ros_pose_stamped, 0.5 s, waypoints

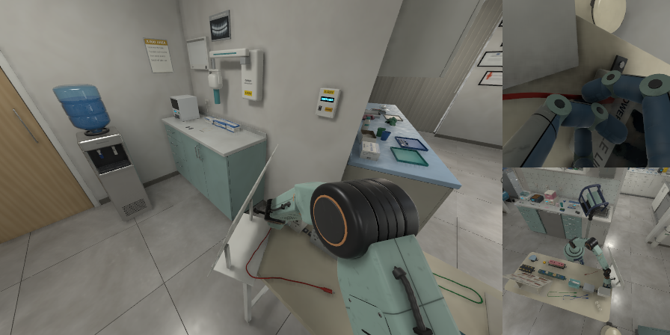R 621 135 886, 56 -12 -82, 54 -70 47, 14, tips 0 28 102, 8 0 127, -9 0 127. Base. Camera 64 217 1521, 85 7 -52, 8 -100 0
pose: {position: {x: 0.6210, y: 0.1348, z: 0.8856}, orientation: {x: 0.886, y: 0.351, z: 0.253, w: 0.167}}
gripper: {position: 0.0138}
thumb: {thumb_x: 0.0000, thumb_y: 0.0280, thumb_z: 0.1023}
index: {index_x: 0.0081, index_y: -0.0001, index_z: 0.1269}
middle: {middle_x: -0.0085, middle_y: 0.0004, middle_z: 0.1272}
base: {forward: 0.0000, left: 0.0000, turn_left: 0.000}

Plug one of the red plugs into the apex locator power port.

pose: {position: {x: 0.6200, y: 0.1310, z: 0.8949}, orientation: {x: 0.886, y: 0.351, z: 0.253, w: 0.167}}
gripper: {position: 0.0268}
thumb: {thumb_x: 0.0000, thumb_y: -0.0187, thumb_z: 0.1323}
index: {index_x: 0.0196, index_y: 0.0138, index_z: 0.1343}
middle: {middle_x: -0.0181, middle_y: 0.0123, middle_z: 0.1341}
base: {forward: -0.0002, left: 0.0000, turn_left: 0.000}
